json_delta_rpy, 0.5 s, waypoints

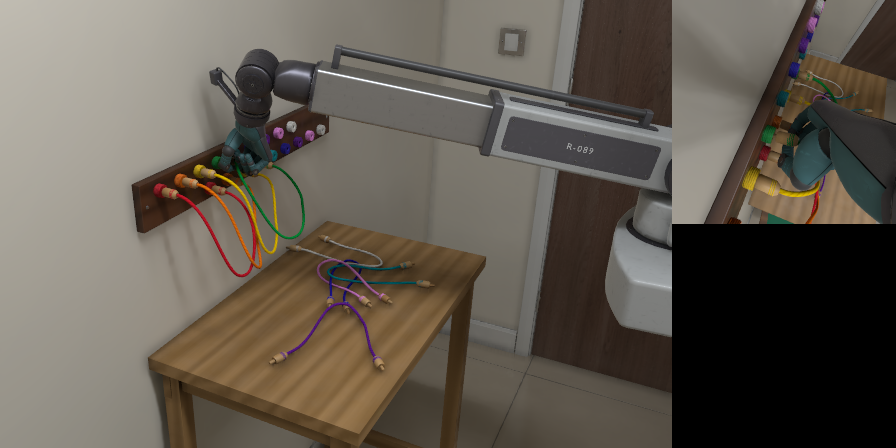R 856 215 305, 45 41 -79, -9 -86 -50, 0, tips 15 46 101, 20 53 102, 7 31 67, -8 29 64, -17 31 56. Base. Camera 150 1295 784, 36 -83 -42, -91 -40 1

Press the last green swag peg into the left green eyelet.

{"arm": {"position": {"x": 2.9, "y": -0.9, "z": 2.2}, "rotation": {"roll": -0.2, "pitch": 0.1, "yaw": 0.1}, "thumb": {"thumb_x": 2.5, "thumb_y": -9.1, "thumb_z": -0.4}, "index": {"index_x": -1.0, "index_y": 6.4, "index_z": 0.1}, "middle": {"middle_x": 0.0, "middle_y": 2.4, "middle_z": 13.9}, "ring": {"ring_x": -1.1, "ring_y": 1.5, "ring_z": 9.3}, "little": {"little_x": 0.0, "little_y": 0.5, "little_z": 9.7}}, "base": {"forward": 0.0, "left": 0.1, "turn_left": 0.0}}
